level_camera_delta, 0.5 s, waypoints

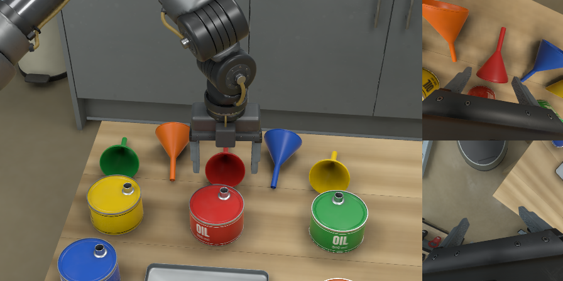R -318 631 324, 0 100 0, 73 0 68, 110. L 12 843 881, -1 100 -3, 100 1 -2, 89. Camera 889, -1 67 75, 100 1 0

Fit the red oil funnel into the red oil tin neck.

R500500500 L500519499500500500500
